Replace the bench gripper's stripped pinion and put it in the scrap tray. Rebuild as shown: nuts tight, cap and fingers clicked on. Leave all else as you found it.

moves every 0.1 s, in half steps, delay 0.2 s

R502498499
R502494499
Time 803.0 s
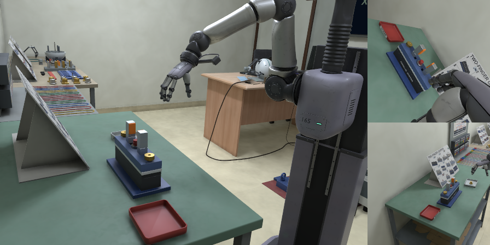C518 R499559493500600500426500432081t513490603i518589604m503590605r489590602e581483515

R502486499e500486500
R502472499e500472500
R502454499e500456500
R502440499e504448498
R501432497e506444498
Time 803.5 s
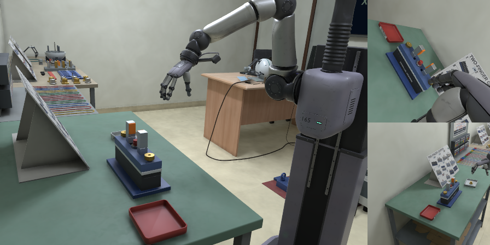C518 R498556493500600500426500432081t513490603i518589604m503590605r489590602e581480515

R503434497e504444498
R503438497e502444499
R502442499e502444499
R502444499e500444500
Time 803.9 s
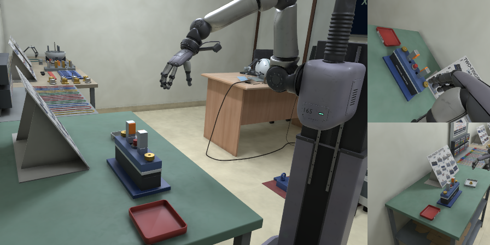C518 R499545492500600500426500432081t513490603i518589604m503590605r489590602e581471515

R502444499e500444500
R502444499e500444500
R502444499e500444500
R502444499e498444501
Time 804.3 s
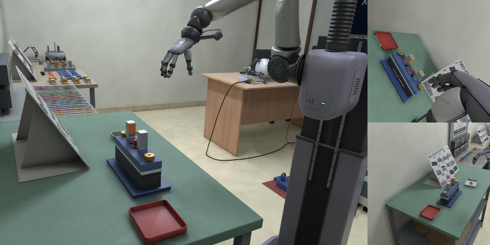C518 R499537493500600500426500432081t513490603i518589604m503590605r489590602e581463515

R502442499e500442500
R501442497e500442500
R503442497e500442500
R503448497e498442501
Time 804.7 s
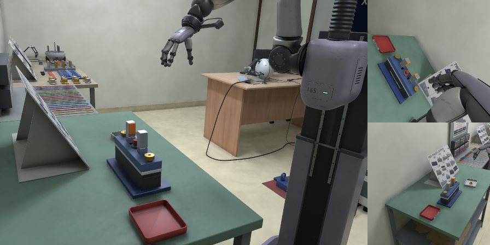C518 R498529493500600500426500432081t513490603i518589604m503590605r489590602e581454515

R504458498e495446504
R502472499e495462504
hold
hold
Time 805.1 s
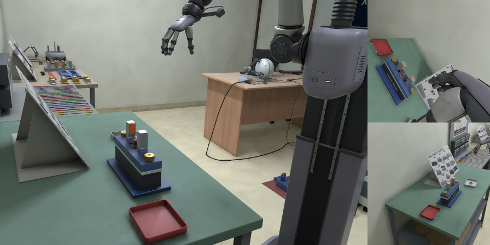C518 R499521493500600500426500432081t513490603i518589604m503590605r489590602e581445515

hold
hold
B502499500
B509496498
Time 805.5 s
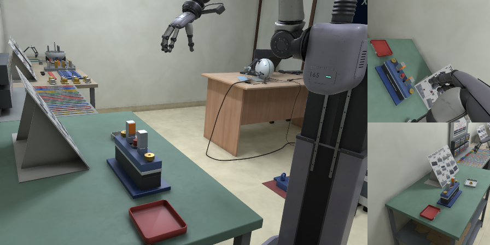C518 R498520493500600500426500432081t513490603i518589604m503590605r489590602e581445515

B521490495
B534483492
B545477490
B552473488
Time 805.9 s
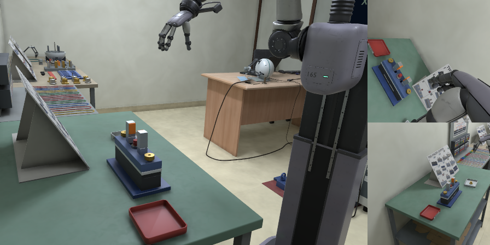C518 R492519492499600500425499433081t513490603i518589604m503590605r489590602e572445513

B555472487
B555472487
B551475488
B543479490
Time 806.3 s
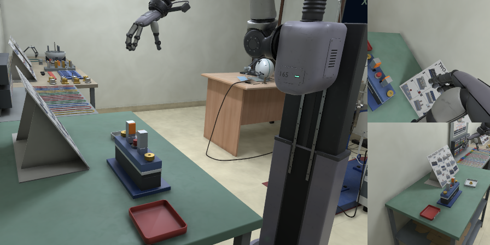C518 R465520491500600500423500436081t513490603i518589604m503590605r489590602e549445509

B532484492
B519490495
hold
hold
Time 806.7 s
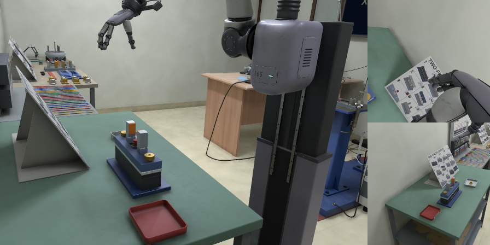C518 R449521490501600500422500438081t513490603i518589604m503590605r489590602e534444507

hold
hold
hold
hold
